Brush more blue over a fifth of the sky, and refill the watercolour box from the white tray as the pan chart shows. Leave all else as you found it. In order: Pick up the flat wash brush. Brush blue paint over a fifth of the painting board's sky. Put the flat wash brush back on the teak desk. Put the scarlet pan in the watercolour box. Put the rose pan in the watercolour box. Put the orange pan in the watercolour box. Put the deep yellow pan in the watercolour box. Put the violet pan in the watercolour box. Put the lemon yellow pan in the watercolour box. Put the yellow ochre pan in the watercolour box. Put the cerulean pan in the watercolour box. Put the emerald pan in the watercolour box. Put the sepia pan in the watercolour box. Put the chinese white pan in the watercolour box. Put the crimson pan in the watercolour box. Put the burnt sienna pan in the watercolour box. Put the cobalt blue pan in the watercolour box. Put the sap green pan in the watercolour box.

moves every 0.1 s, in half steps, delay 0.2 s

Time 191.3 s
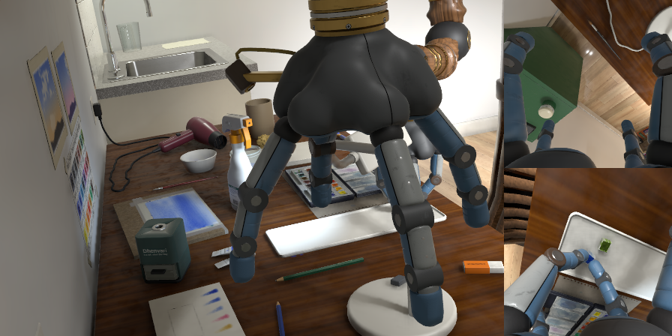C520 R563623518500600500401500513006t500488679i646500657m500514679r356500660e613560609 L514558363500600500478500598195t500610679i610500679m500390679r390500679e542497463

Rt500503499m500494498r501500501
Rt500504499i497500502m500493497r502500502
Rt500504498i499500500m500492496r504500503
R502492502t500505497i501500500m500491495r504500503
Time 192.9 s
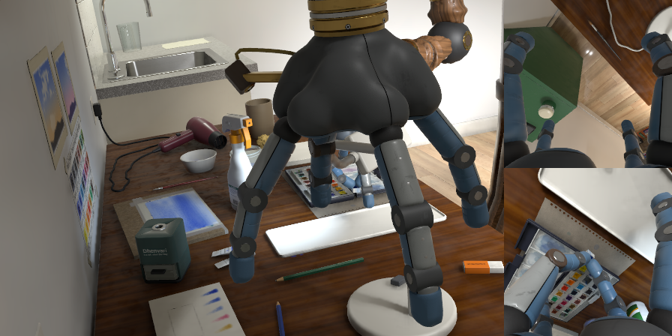C520 R537617541500600499400500492000t500492677i619500675m500509677r371500671e614560611 L514558363500600500478500598195t500610679i610500679m500390679r390500679e542497463

R455504544502490500500
R472518529502494500500
R488524514
R499520504500498502500
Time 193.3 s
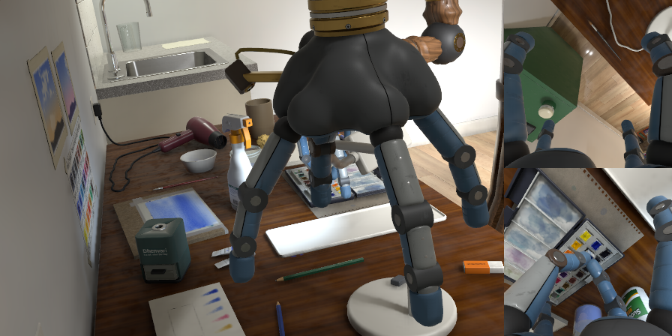C520 R525616552500600500402500482000t500492677i616500677m500509677r374500673e611560611 L514558363500600500478500598195t500610679i610500679m500390679r390500679e542497463

R502510502
hold
hold
R500498502
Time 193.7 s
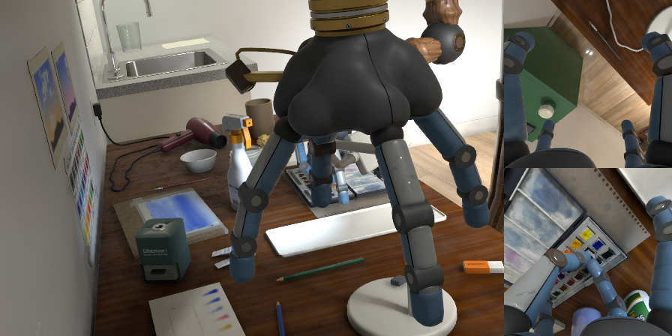C520 R525620552500600500402500481000t500492677i616500677m500509677r375500674e611560611 L514558363500600500478500598195t500610679i610500679m500390679r390500679e542497463

hold
R503500504
hold
R502502502
hold
R500504502
